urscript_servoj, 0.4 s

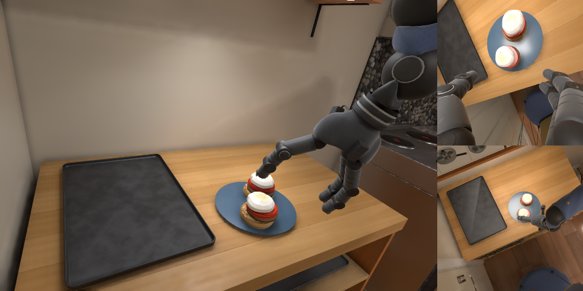R joints 98 58 -114 144 -70 -33 -50, 548 -266 1024, 38 5 -92, -70 -64 -33, 131, tips 0 -77 177, 15 76 178, -15 76 178. Torso joints 830. Base. Camera 403 183 1282, 58 -71 -41, -72 -67 14
servoj([1.7168, 1.0188, -1.9848, 2.5108, -1.2242, -0.5717, -0.8666])
rq_move(36)
set_thumb([0.000, -0.077, 0.177])
set_index([0.015, 0.076, 0.178])
set_middle([-0.015, 0.076, 0.178])
set_torso([0.830])
set_base([0.000, 0.000, 0.0000])

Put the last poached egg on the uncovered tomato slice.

halt
